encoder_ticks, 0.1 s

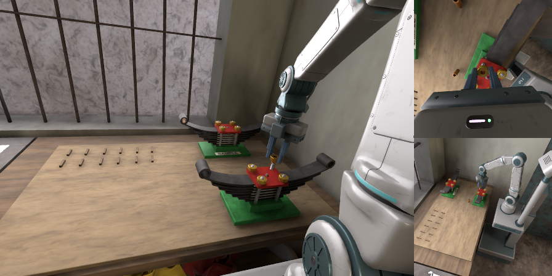R joints 20 5 3 126 -1 48 43, 404 -103 174, 0 0 -100, -86 -51 0, 26. Torso joints 495. Base. Camera -32 256 462, 86 -27 -44, -25 -96 11
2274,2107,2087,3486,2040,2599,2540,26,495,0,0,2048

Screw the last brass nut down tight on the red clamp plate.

2275,2111,2086,3487,2043,2595,2538,18,496,0,0,2048
